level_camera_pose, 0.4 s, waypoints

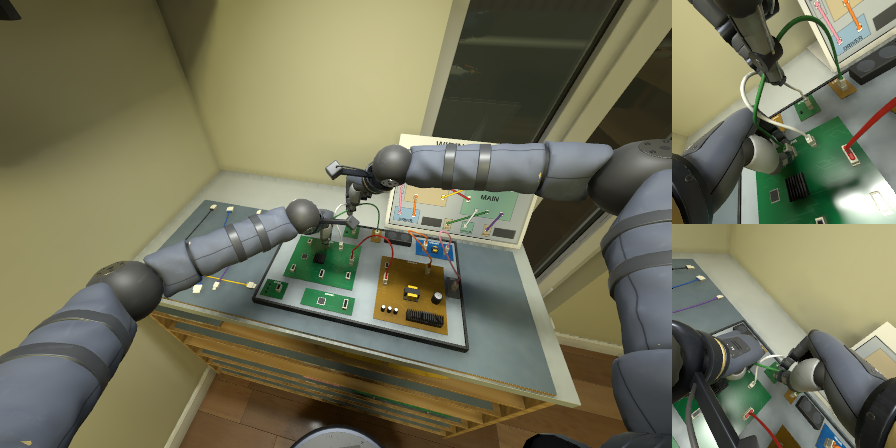R 35 440 484, -17 99 -3, -18 0 98, 0, tips 15 42 125, 17 51 125, 7 45 63, -10 43 56, -22 42 51. L -25 556 483, 6 100 1, -18 2 -98, 1, tips 15 -35 124, 16 -56 125, 7 -45 63, -10 -43 56, -22 -42 51. Base. Camera 625, 0 71 70, 100 0 0
R509610371483599497482500598000t500500500i500500500m500500500r500500500l500500500 L494639371506600501482502402001t500500500i500500500m500500500r500500500l500500500 B500500500

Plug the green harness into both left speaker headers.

Rt501514495i502488495m500499500 L494641371507600502481503402000t504472488i505526487
